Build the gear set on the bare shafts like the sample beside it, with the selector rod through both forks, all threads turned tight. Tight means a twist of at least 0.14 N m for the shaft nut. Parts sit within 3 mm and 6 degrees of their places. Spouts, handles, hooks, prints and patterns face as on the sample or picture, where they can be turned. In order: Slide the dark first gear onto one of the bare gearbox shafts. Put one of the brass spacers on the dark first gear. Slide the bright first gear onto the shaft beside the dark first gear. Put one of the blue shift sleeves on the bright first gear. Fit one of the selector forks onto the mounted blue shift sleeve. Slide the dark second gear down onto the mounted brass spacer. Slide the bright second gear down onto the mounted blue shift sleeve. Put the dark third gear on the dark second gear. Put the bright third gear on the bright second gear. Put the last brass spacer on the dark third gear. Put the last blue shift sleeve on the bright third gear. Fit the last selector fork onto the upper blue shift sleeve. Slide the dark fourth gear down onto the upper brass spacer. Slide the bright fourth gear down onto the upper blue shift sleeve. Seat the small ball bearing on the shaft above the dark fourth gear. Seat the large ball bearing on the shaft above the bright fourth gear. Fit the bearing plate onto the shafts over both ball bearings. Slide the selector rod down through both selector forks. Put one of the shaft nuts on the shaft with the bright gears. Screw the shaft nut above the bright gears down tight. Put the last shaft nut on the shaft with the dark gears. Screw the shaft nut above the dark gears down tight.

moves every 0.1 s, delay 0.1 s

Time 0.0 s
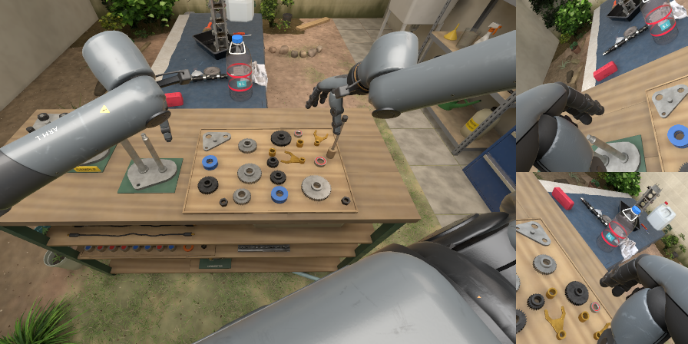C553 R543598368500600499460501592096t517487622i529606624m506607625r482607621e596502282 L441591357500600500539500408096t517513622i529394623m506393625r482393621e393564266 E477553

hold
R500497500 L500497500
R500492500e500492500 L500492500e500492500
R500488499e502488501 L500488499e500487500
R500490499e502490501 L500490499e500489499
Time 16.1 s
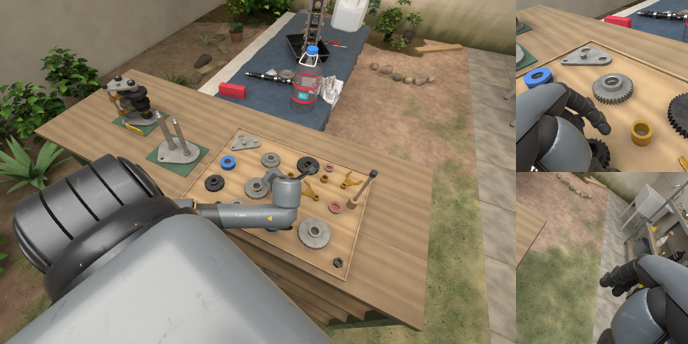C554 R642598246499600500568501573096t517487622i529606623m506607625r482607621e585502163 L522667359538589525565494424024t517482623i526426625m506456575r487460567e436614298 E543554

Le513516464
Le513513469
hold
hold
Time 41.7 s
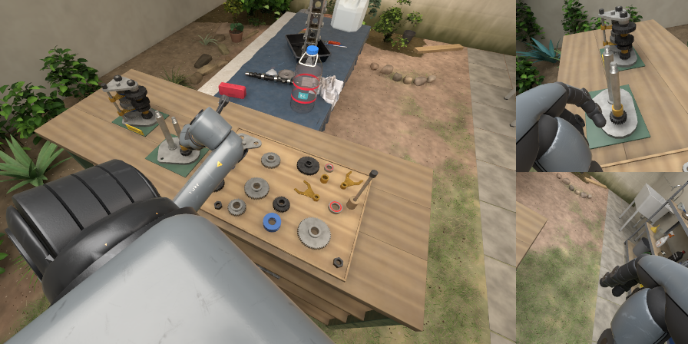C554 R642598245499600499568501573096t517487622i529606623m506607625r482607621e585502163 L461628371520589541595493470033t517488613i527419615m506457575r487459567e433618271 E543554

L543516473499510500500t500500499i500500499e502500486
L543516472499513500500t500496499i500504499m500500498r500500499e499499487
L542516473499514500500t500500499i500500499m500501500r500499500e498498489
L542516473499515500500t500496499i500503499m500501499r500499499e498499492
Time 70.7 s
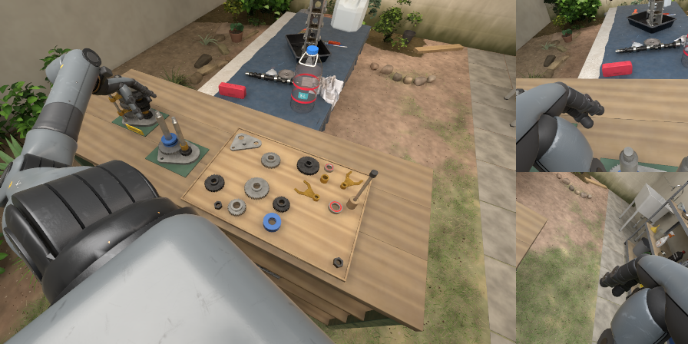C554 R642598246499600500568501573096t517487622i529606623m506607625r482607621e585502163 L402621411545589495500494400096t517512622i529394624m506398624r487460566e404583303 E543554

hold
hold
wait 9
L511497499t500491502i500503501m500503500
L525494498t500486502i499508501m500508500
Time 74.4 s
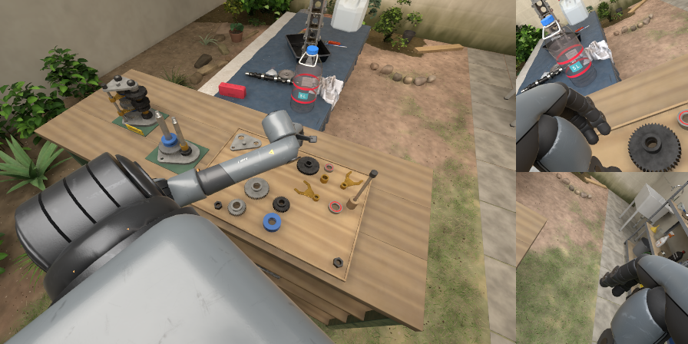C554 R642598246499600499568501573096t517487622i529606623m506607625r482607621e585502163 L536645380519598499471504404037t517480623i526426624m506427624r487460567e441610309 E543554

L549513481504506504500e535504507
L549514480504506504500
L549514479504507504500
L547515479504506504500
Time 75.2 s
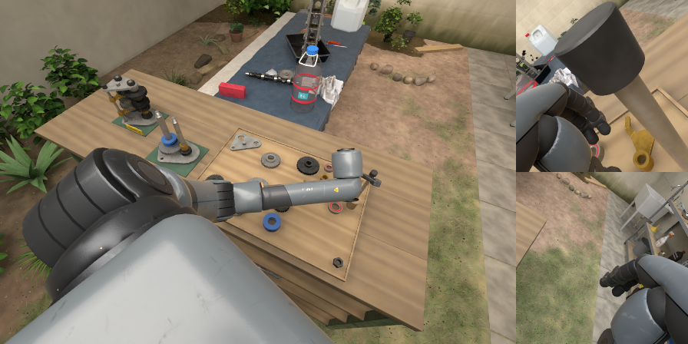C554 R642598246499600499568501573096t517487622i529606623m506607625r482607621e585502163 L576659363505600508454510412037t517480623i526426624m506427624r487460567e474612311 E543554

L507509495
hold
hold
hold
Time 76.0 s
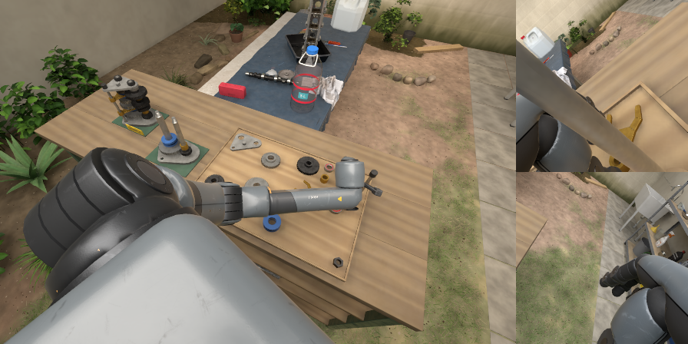C554 R642598246499600500568501573096t517487622i529606623m506607625r482607621e585502163 L579667363505599509453510413037t517480623i526426624m506427624r487460567e479612309 E543554

L499514500
L500509500
L500504500
hold
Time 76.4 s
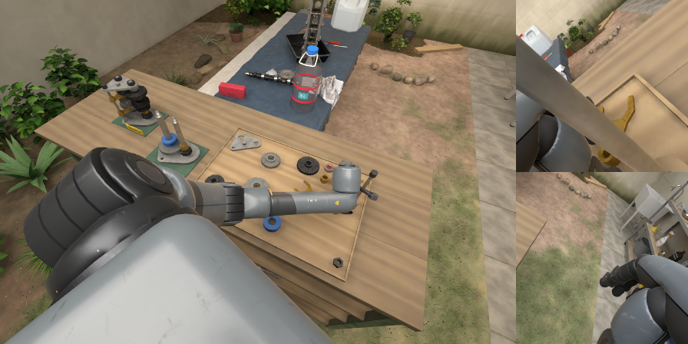C554 R642598246499600500568501573096t517487622i529606623m506607625r482607621e585502163 L579673363505599509453510413037t517480623i526426624m506427624r487460567e480612309 E543554

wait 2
L500501500
L500503500
L500504500
L500500500
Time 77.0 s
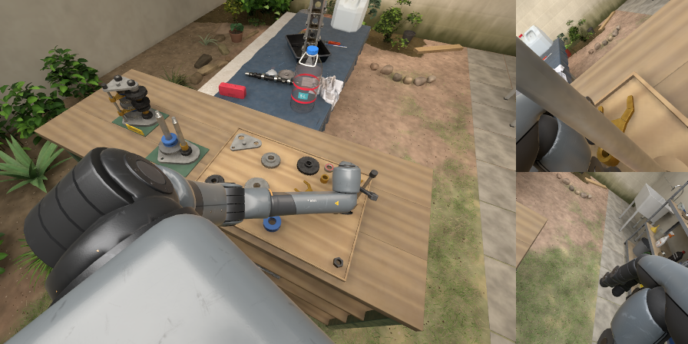C554 R642598246499600500568501573096t517487622i529606623m506607625r482607621e585502163 L579673363506599509453510413036t516480623i526426624m506427624r487460567e481612309 E543554

hold
L500500501
hold
hold
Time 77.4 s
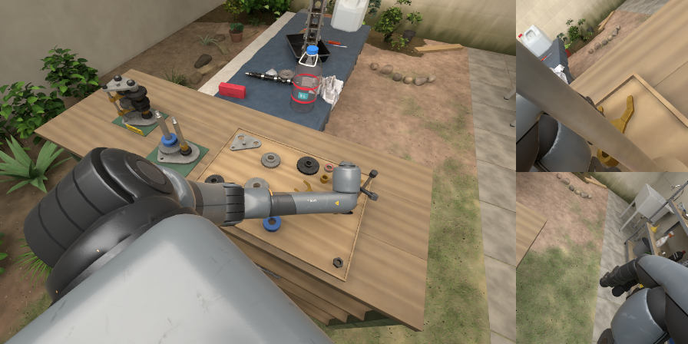C554 R642598246499600500568501573096t517487622i529606623m506607625r482607621e585502163 L579673363505599509453510413037t517480623i526426624m506427624r487460567e480612309 E543554

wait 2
L500501500t500497500i500502500m500502500
Lt500492500i499507500m500508500
Lt500488500i499511500m500512500
Lt500489500i499511500m500511500
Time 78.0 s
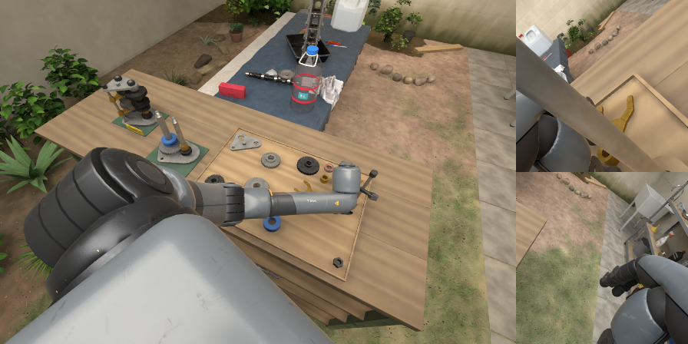C554 R642598246499600500568501573096t517487622i529606623m506607625r482607621e585502163 L579673363505599509453510413028t517476623i526430624m506431625r487460567e480612309 E543554

Lt500495499i500502499m500502499r500500499
Lt501487496i500504498m500503498r500500497
Lt503479492i499508497m500506496
Lt503479492i499511497m500508496r500500497
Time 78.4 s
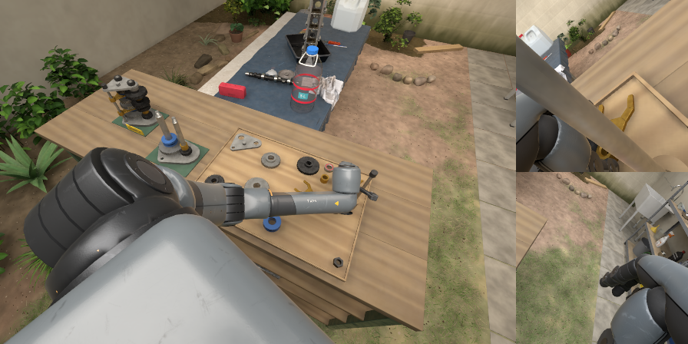C554 R642598246499600500568501573096t517487622i529606623m506607625r482607621e585502163 L579673363506599509453511413017t516470623i525435624m506437624r487460566e480612309 E543554

L500498500t503479492i499514496m500510496r500500497
L499489500t503480493r500500497
L498477500r500500497
L493467498r500500497
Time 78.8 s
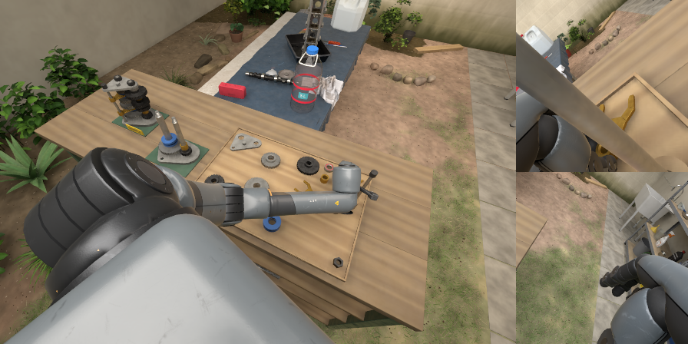C554 R642598246499600500568501573096t517487622i529606623m506607625r482607621e585502163 L579671362505599509453511413014t517467622i525435624m506439623r487460562e479612309 E543554

L484462494
L471463492r500499498
L461468490e461503500
L454474491
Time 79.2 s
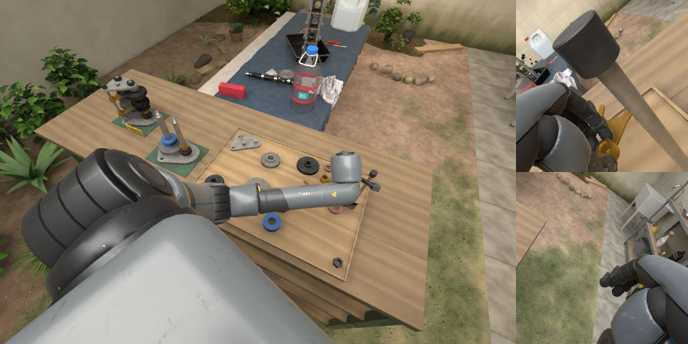C554 R642598246499600499568501573096t517487622i529606623m506607625r482607621e585502163 L571656360506599509453511413014t516468622i525435624m506439623r487459559e470614309 E543554

L451479492r500499498
L450483493
L448485494
L448487495
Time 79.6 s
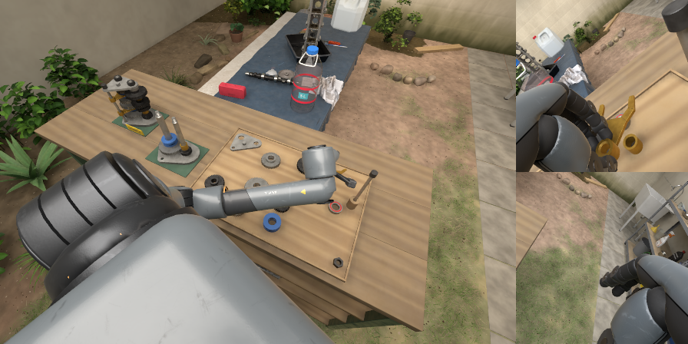C554 R642598245499600499568501573096t517487622i529606623m506607625r482607621e585502163 L551646357506599509453511413014t516468622i525435624m506439623r487458557e450614307 E543554

L447489497e451487488
L446491498e450483486
L446492499500499500500e452480482
L446493500500497500500
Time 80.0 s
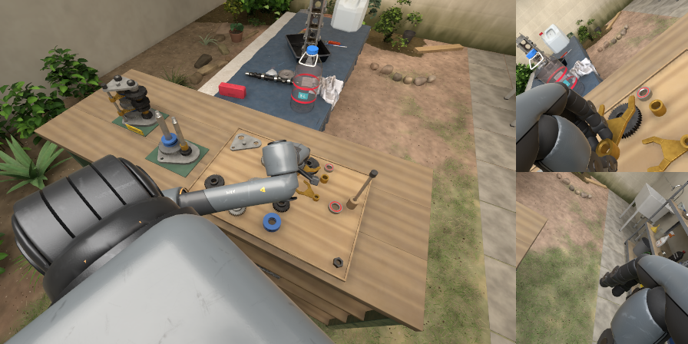C554 R642598246499600500568501573096t517487622i529606623m506607625r482607621e585502163 L527641355506599509452511413014t516468622i525435624m506439623r487458556e428608301 E543554

L446494501501496500500
L448496502502496499500
L447497504502495499500
L447497505502494499500
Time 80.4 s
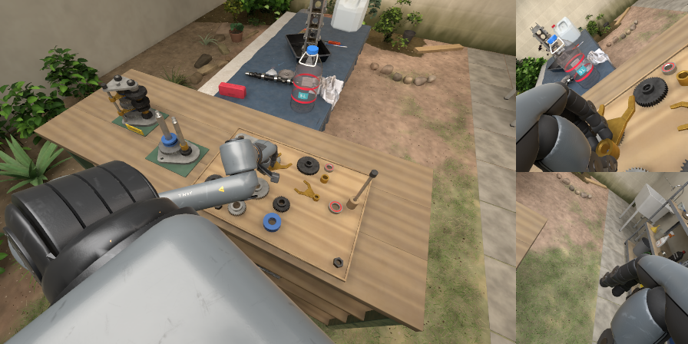C554 R642598246499600500568501573096t517487622i529606623m506607625r482607621e585502163 L504638355506599511457512411014t516468622i525435624m506439623r487458556e409598288 E543554

L446498505502494499500
L446499506502494499500
L447500507502494499500e484474468
L447501509502494499500
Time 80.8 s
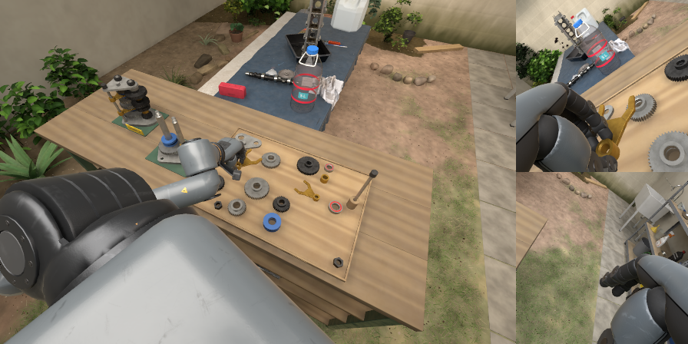C554 R642598246499600500568501573096t517487622i529606623m506607625r482607621e585502163 L480637358507599514465516408014t516468622i525435624m506439623r487458556e398587272 E543554

L447502510502494499500
L447503511502494500500
L448504511502494500500
L448505513502494499500
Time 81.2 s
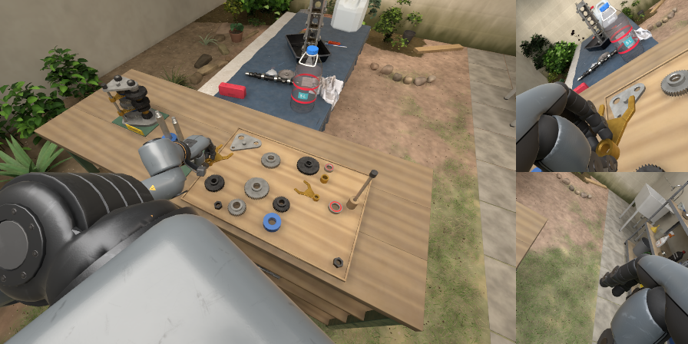C554 R642598246499600500568501573096t517487622i529606623m506607625r482607621e585502163 L457638363507598517473519405014t516468622i525435624m506439623r487458556e393578261 E543554

L449505514502495499500
L450507514502495500500
L450509515503494500500
L451510517503494499500
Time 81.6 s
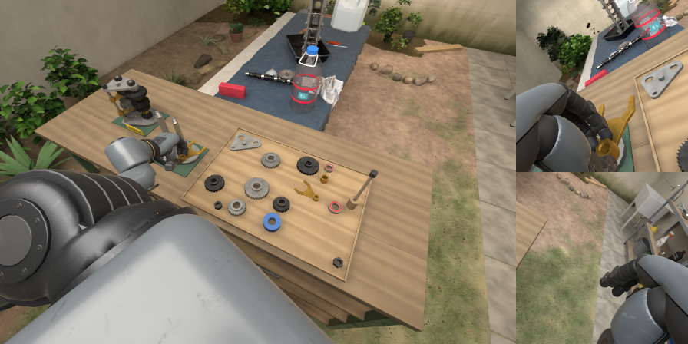C554 R642598246499600500568501573096t517487622i529606623m506607625r482607621e585502163 L434641369507598520481521404014t516468622i525435624m506439623r487458556e392572257 E543554

L452512518502494499500
L454515520502494500500
L456519520502494500500
L461524520502495500500
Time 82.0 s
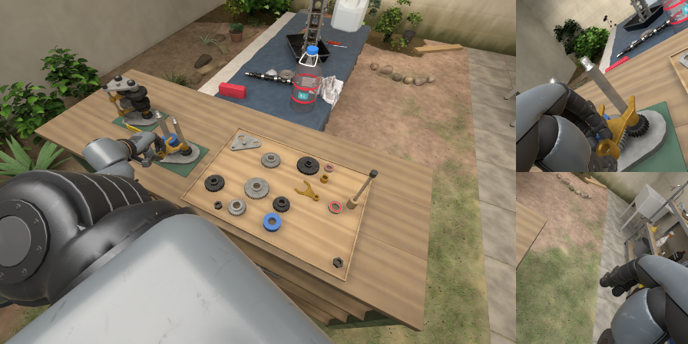C554 R642598246499600500568501573096t517487622i529606623m506607625r482607621e585502163 L412647377507597524490525404014t516468622i525435624m506439623r487458556e392573261 E543554

L467527518502496500500
L479525512
L489521506501499500500
L497511502
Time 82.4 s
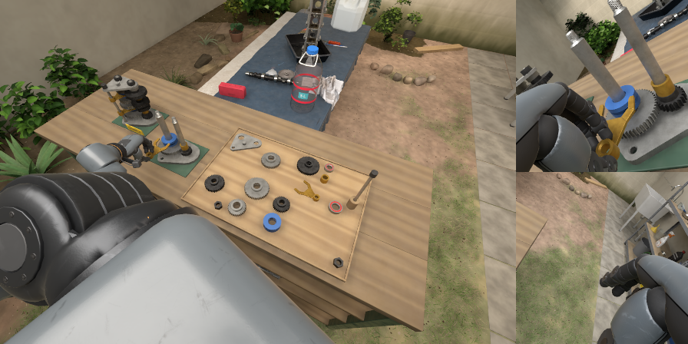C554 R642598245499600500568501573096t517487622i529606623m506607625r482607621e585502163 L398658385506596527496527404014t516468622i525435624m506439623r487458556e394579269 E543554

L500503500
hold
hold
hold
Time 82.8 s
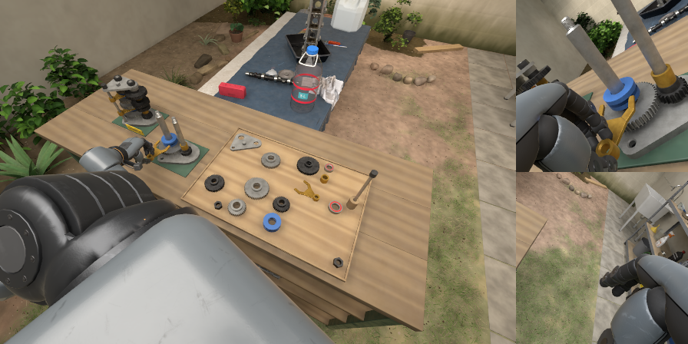C554 R642598246499600500568501573096t517487622i529606623m506607625r482607621e585502163 L397661386506596527496527404014t516468622i525435624m506439623r487458556e395582270 E543554

L500500500500499500500
L501500500500499499500
L501500499500499498500
L501500499
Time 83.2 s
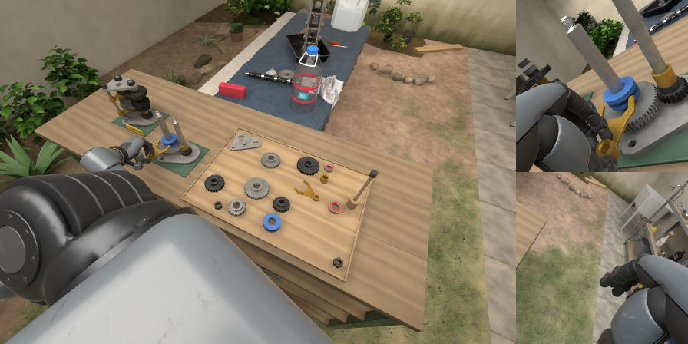C554 R642598246499600499568501573096t517487622i529606623m506607625r482607621e585502163 L397661386506596527497527404014t516468622i525435624m506439623r487458556e395582270 E543554

L501500499500499499500
L501500500500498499500
L501500500500498499500
L501500500500499498500
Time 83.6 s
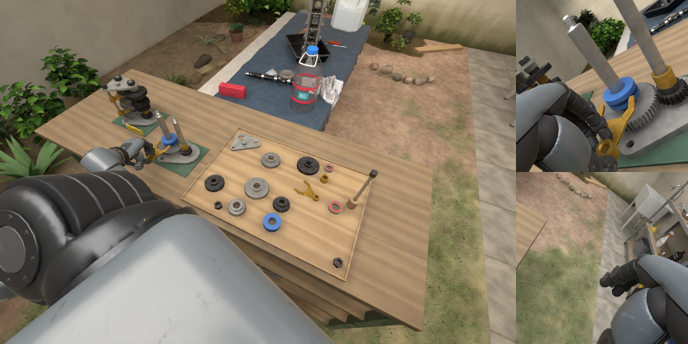C554 R642598246499600500568501573096t517487622i529606623m506607625r482607621e585502163 L398661386507596527500527404014t516468622i525435624m506439623r487458556e395583269 E543554

hold
L500500500500499499500
L501500502
L502500503
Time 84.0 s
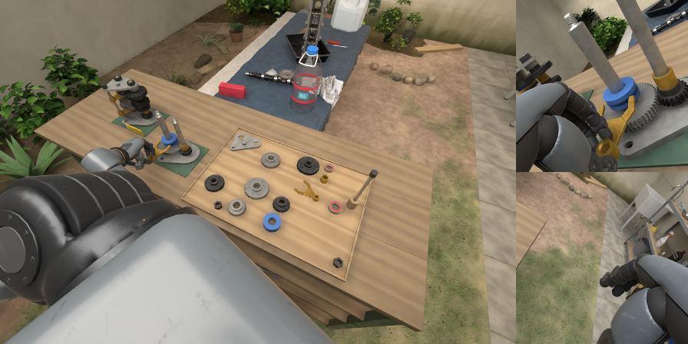C554 R642598246499600500568501573096t517487622i529606623m506607625r482607621e585502163 L398662386509596527502527404014t516468622i525435624m506439623r487458556e395583269 E543554

L503500504
L503499505
L503499505
L502499504
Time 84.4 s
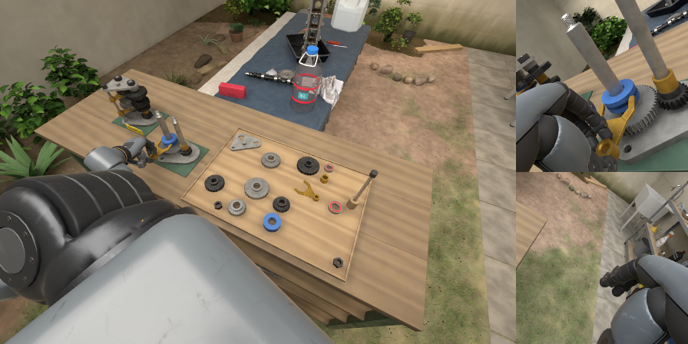C554 R642598246499600500568501573096t517487622i529606623m506607625r482607621e585502163 L399662387509596527502527404014t516468623i525436624m506439623r487458556e396584271 E543554

L500499499
hold
hold
hold
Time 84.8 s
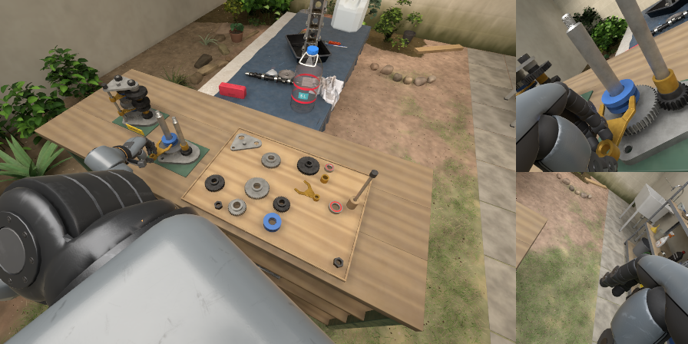C554 R642598246499600500568501573096t517487622i529606623m506607625r482607621e585502163 L399662387509596527502527404014t516468623i525436624m506440623r487458556e396584271 E543554

hold
hold
L500500500
L501501501
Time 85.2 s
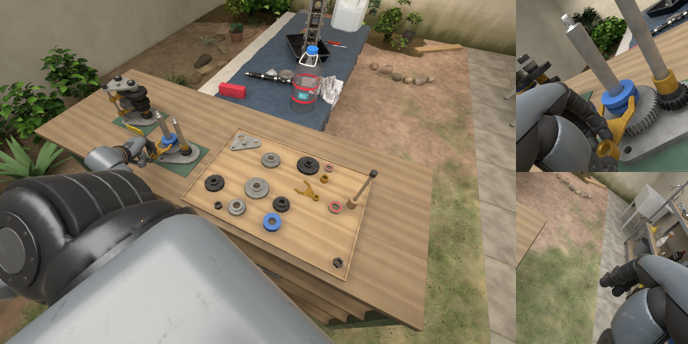C554 R642598246499600500568501573096t517487622i529606623m506607625r482607621e585502163 L399662388509596527502527404014t516468623i525436624m506440623r487458556e396584271 E543554

L501502501
L501502501
L501503501
L501503501500500499500
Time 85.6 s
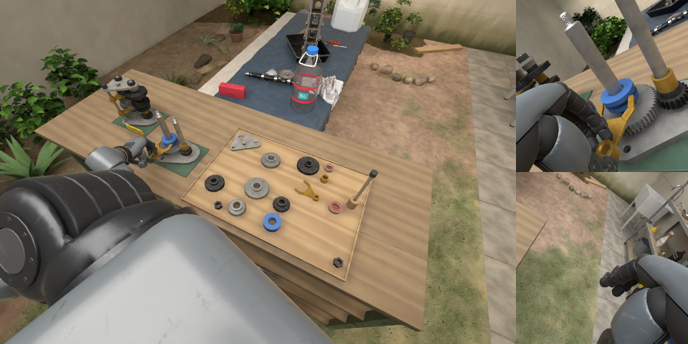C554 R642598246499600500568501573096t517487622i529606623m506607625r482607621e585502163 L399663388509596527502527404014t516468623i525436624m506440623r487458556e397585271 E543554

L500502501499500498500
L500500501497500497500
L499498501495500497500
L499497502494500498500
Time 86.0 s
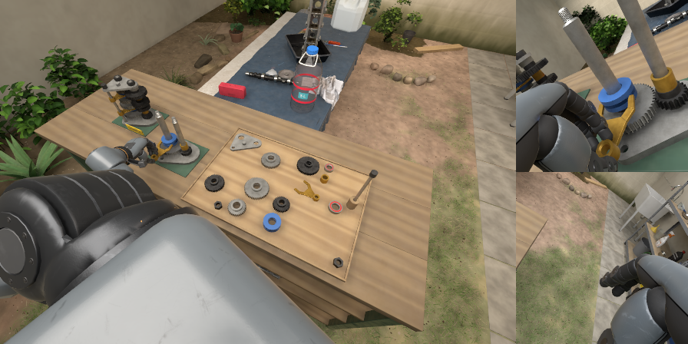C554 R642598246499600500568501573096t517487622i529606623m506607625r482607621e585502163 L399664388512596525503525403014t516468623i525436624m506440623r487458556e395583273 E543554

L500496503494500500500
L501495503493500503500
L502493503493500505500
L503493503495501507500
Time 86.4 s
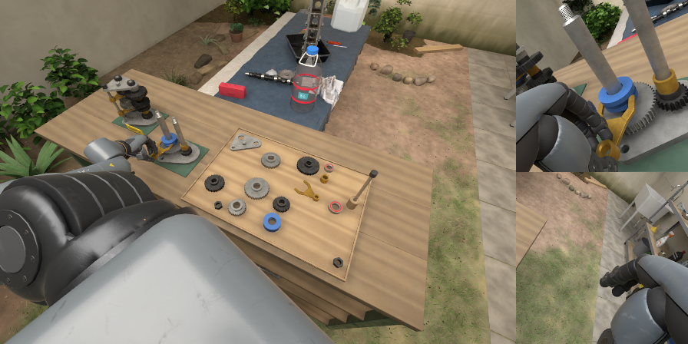C554 R642598246499600500568501573096t517487622i529606623m506607625r482607621e585502163 L399662389512598516503516401014t516469623i525436624m506440623r487458556e392574280 E543554

L502495502497501506500
L501497501498500503500
hold
hold
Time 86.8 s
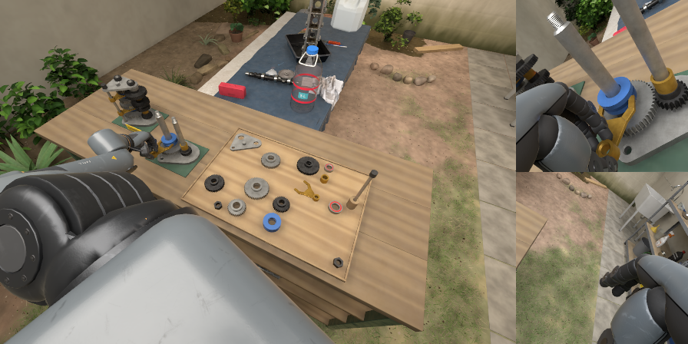C554 R642598246499600500568501573096t517487622i529606623m506607625r482607621e585502163 L400660389504599510501510401014t516468623i525436624m506440623r487458556e392571282 E543554

hold
L500499502
L501499504501501500500
L502499505
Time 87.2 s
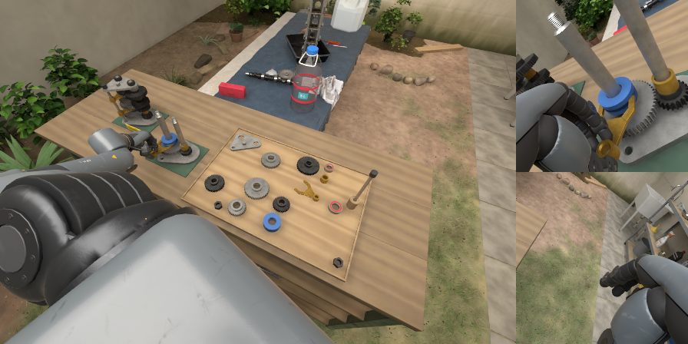C554 R642598246499600500568501573096t517487622i529606623m506607625r482607621e585502163 L400660390504599511501511401014t516468623i525436624m506440623r487458556e392571283 E543554

L503498505
L503498505
L503499505
L503499505
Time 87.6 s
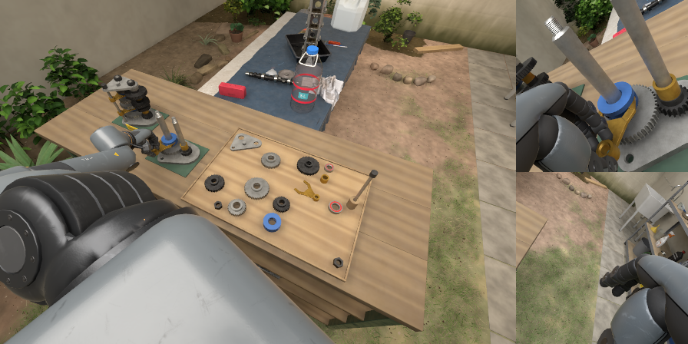C554 R642598246499600500568501573096t517487622i529606623m506607625r482607621e585502163 L401660392504599511500511401014t516468623i525436624m506440623r487458556e392571284 E543554

L503499505
L503499505
L503499505
hold
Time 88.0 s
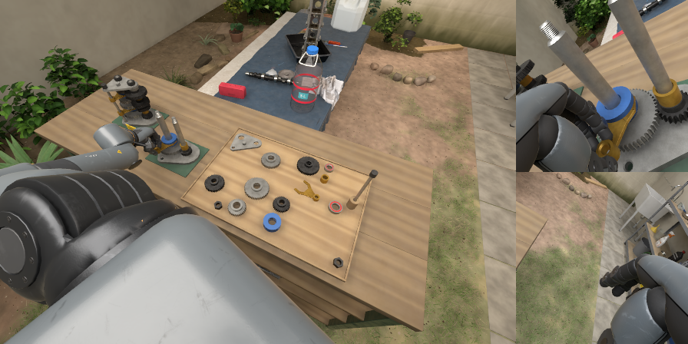C554 R642598246499600499568501573096t517487622i529606623m506607625r482607621e585502163 L402660395504599511500511401014t516468623i525436624m506440623r487458556e393572286 E543554

hold
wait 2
L500498500t503483494i499511496m500507497r500499500
Lt501493498i500504499m500503499
L500498500t500501500i500499500m500499500r500501500
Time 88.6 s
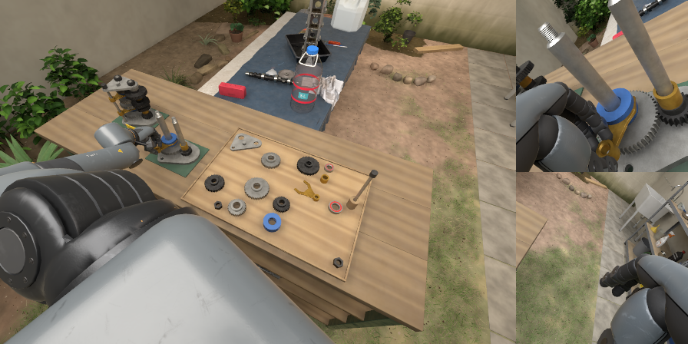C554 R642598246499600499568501573096t517487622i529606623m506607625r482607621e585502163 L403659395504599511500511401014t516469623i525436624m506440623r486457556e393572287 E543554

L500498500t500501500i500499500r500501500
L500498500t500501500i500498500m500498500
L500496499t500501500i500498500m500498500
L498487495t500505500i500495500m500494500r500500501
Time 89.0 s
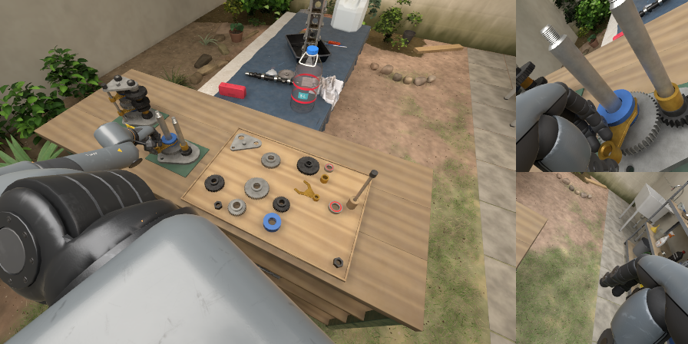C554 R642598246499600500568501573096t517487622i529606623m506607625r482607621e585502163 L403659395504599511500511401019t516471623i525434624m506438623r487458556e393571287 E543554

L495479492t500506500i500496500m500494501r500501505
L494479488m500494501r500500506
L493482486t501502500r500500506
L495490491r500501505
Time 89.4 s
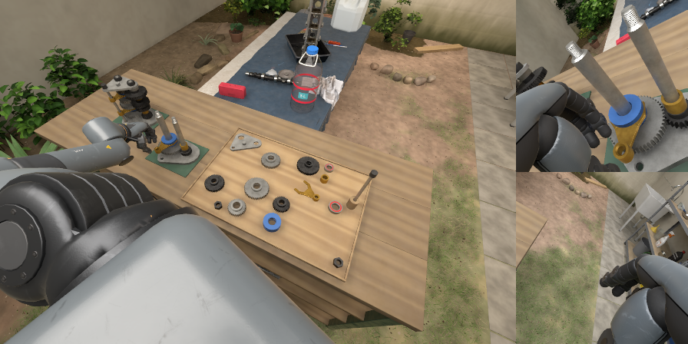C554 R642598246499600500568501573096t517487622i529606623m506607625r482607621e585502163 L400650390504599511500511401030t516477623i526430624m506431624r487459562e389563282 E543554

Lr500501504
Lr500501503
L500500501
Li500499500
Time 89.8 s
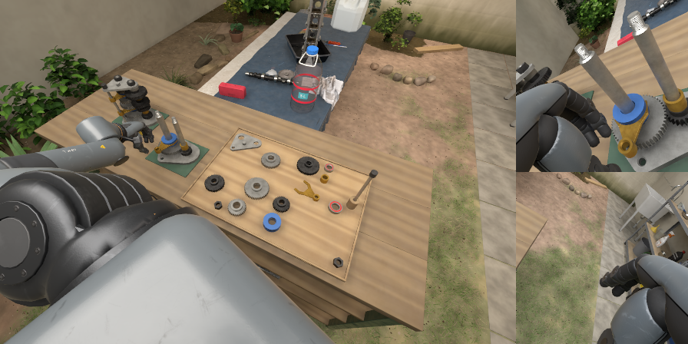C554 R642598246499600500568501573096t517487622i529606623m506607625r482607621e585502163 L400649390504599511500511401030t517477623i526430624m506430624r487460566e389562281 E543554

Lt500504501i501494501m500503498
Lt500515502i502483503m500516487
Lt500527501i503473501m500523471
Lt500530498i503473498m500521458
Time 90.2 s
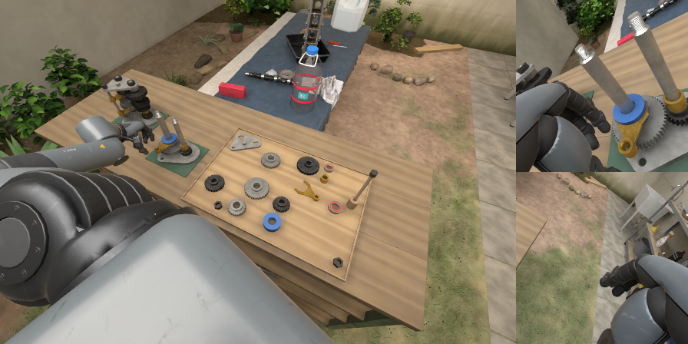C554 R642598246499600500568501573096t517487622i529606623m506607625r482607621e585502163 L400649390504599511500511401040t517486625i527418627m506441616r487460566e389562281 E543554

Lt500522497i502482497
hold
Lm500501494
Lm500500496
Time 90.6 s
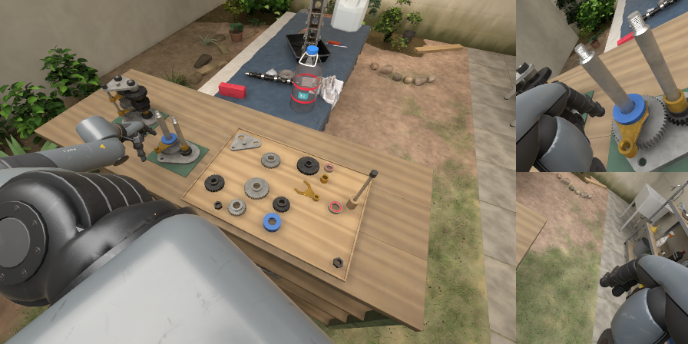C554 R642598246499600500568501573096t517487622i529606623m506607625r482607621e585502163 L400649390504599511500511401069t517512622i529397624m506457578r487460566e389562281 E543554

hold
hold
hold
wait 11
L508497494499499499500t500492502i500502501
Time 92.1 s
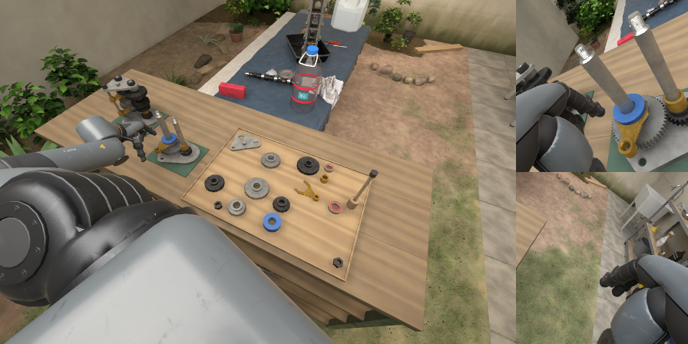C554 R642598246499600500568501573096t517487622i529606623m506607625r482607621e585502163 L400649390504599511500511401069t517512622i529397624m506456575r487460566e389562281 E543554

L518494487t500487502i499507501
L528494480499497498500t500484498i499511500
L537497475499494497500t500488495i499511499e505529466
L542500474499493496500t500490489i499510494e512543463
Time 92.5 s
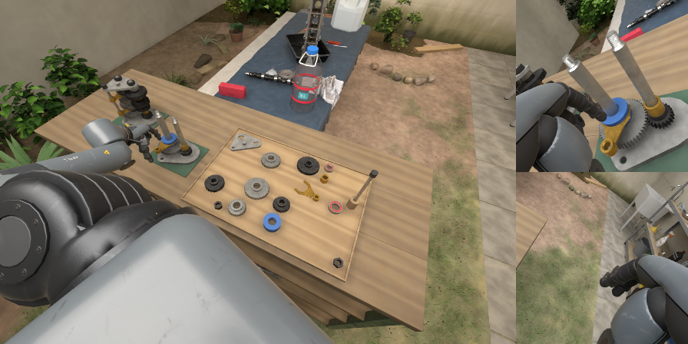C554 R642598246499600499568501573096t517487622i529606623m506607625r482607621e585502163 L409647383506599510504509401049t517497623i528406625m506456575r487460566e389564275 E543554

L544502474498494495500t500489486i499511487e515540469
L544503476498494495500t500494492i499512486e515531477
L545505478498493496500t500496494i500504493e516527482
L546506479499493496500t500498498i500503496e517526485
